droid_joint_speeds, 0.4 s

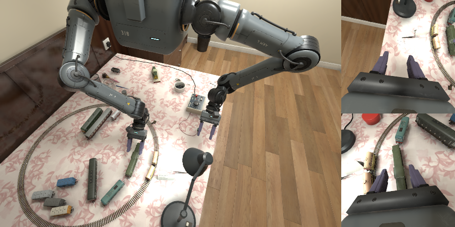R joints 64 -8 -139 87 -45 -71 1, 371 26 77, 73 9 -68, 12 -99 0, 58. L joints 6 83 -104 130 59 -30 -127, 202 361 173, 64 0 -77, 0 -100 0, 52. Torso joints 645. Base. Camera 645 324 871, -58 -20 -79, -34 94 1

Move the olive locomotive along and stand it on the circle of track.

[-0.07, -0.01, -0.13, -0.31, 0.55, 0.18, -0.45, 0.39, 0.00, 0.00, 0.00, 0.00, 0.00, 0.00, 0.00, 0.45, -0.001, 0.000, -0.001, 0.000]
